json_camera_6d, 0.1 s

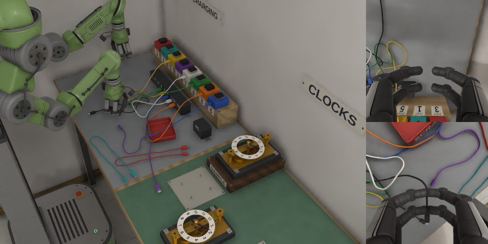R -272 -45 1662, 0 74 68, -36 63 -69, 0, tips 18 -6 131, 18 6 131, -18 7 129, -18 -7 129. L -283 -302 1849, 0 74 68, -49 -59 64, 15, tips 18 16 131, 18 -16 131, -18 -16 130, -18 16 130. Base. Camera 1966, -1 -74 -68
{"right": {"position": [-0.272, -0.045, 1.662], "rotation": [0.933, 0.241, -0.267, -0.359, 0.633, -0.686], "gripper": 0.000, "thumb": [0.018, -0.006, 0.131], "index": [0.018, 0.006, 0.131], "middle": [-0.018, 0.007, 0.129], "ring": [-0.018, -0.007, 0.129]}, "left": {"position": [-0.283, -0.302, 1.849], "rotation": [-0.872, 0.332, -0.361, -0.490, -0.589, 0.642], "gripper": 0.015, "thumb": [0.018, 0.016, 0.131], "index": [0.018, -0.016, 0.131], "middle": [-0.018, -0.016, 0.130], "ring": [-0.018, 0.016, 0.130]}, "base": [0.000, 0.000, 0.000]}

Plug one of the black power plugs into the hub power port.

{"right": {"position": [-0.253, -0.056, 1.651], "rotation": [0.691, 0.488, -0.533, -0.723, 0.470, -0.507], "gripper": 0.000, "thumb": [0.018, 0.018, 0.109], "index": [0.018, -0.028, 0.096], "middle": [-0.018, -0.025, 0.099], "ring": [-0.018, 0.025, 0.099]}, "left": {"position": [-0.283, -0.303, 1.849], "rotation": [-0.872, 0.332, -0.360, -0.490, -0.589, 0.642], "gripper": 0.015, "thumb": [0.018, 0.015, 0.131], "index": [0.018, -0.015, 0.130], "middle": [-0.018, -0.017, 0.130], "ring": [-0.018, 0.017, 0.131]}, "base": [0.000, 0.000, 0.000]}
